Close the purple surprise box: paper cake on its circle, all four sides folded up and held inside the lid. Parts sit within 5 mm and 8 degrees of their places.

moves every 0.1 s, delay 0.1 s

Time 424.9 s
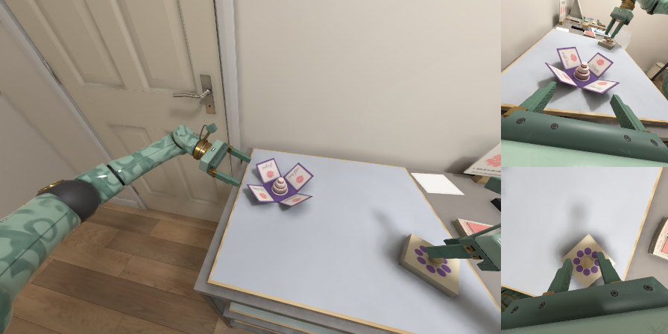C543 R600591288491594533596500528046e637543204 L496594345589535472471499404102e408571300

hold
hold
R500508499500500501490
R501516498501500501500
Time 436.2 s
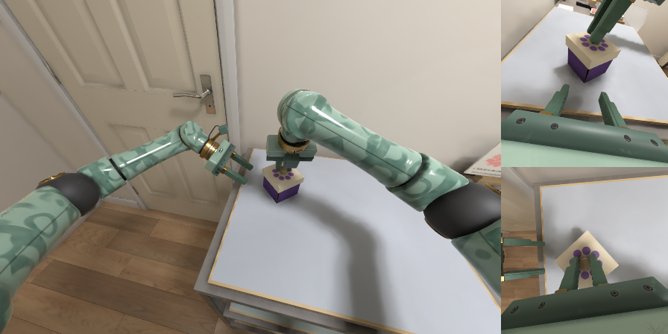C543 R524584342501594535600499498021e582555285 L499598345582552477473499404056e409568302

hold
hold
R500497499501500500511
R500487498
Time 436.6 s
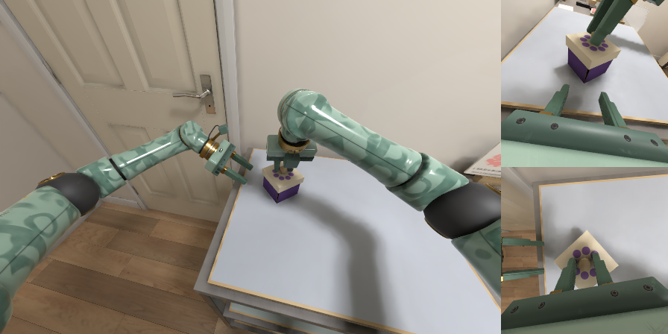C543 R524584342501594534600499498031e582555285 L499598345582552477473499404056e409568302

R500476495
R499467487
R499465480
R499471480
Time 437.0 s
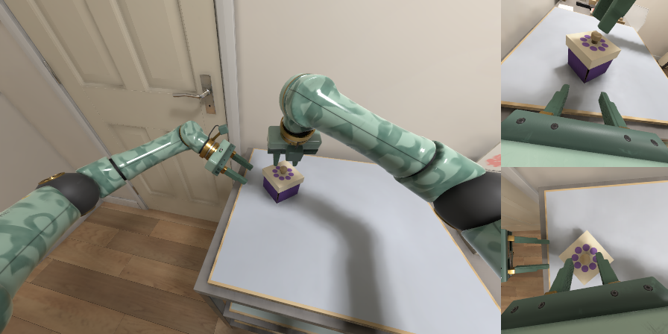C543 R524573338501594535600500498042e584545285 L499598345582552477473499404056e409568302

R500481486499500500500
R500491493
hold
hold
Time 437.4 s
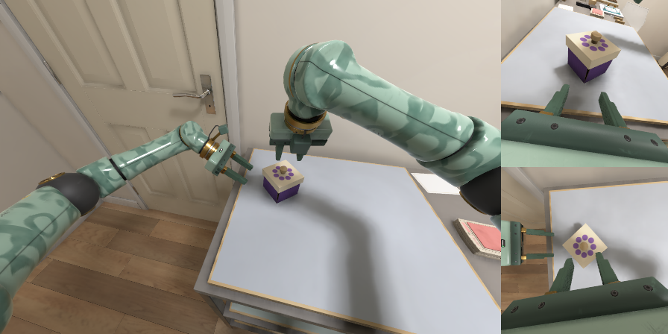C543 R524566333501594535600500498042e585540285 L499598345582552477473499404056e409568302

hold
R500499499
hold
hold
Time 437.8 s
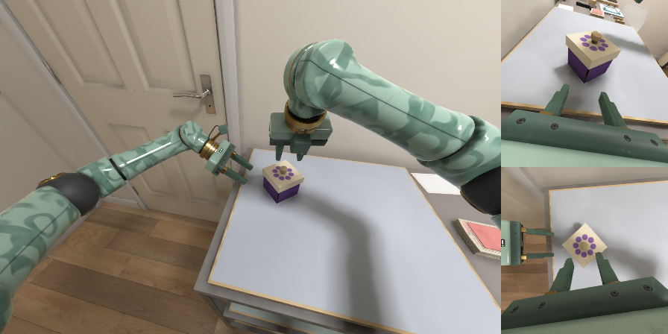C543 R524566333501594535600500498042e585540285 L499598345582552477473499404056e409568302

hold
hold
hold
hold
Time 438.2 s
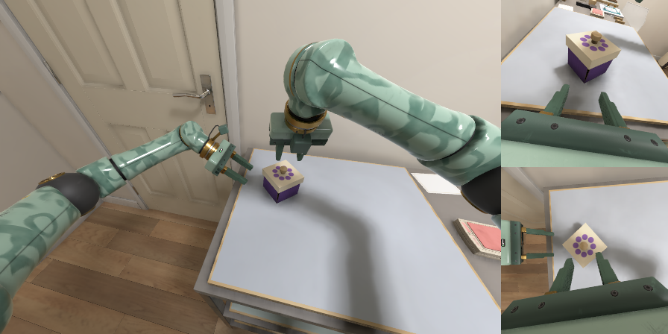C543 R524566333501594535600500498042e585540285 L499598345582552477473499404056e409568302

done
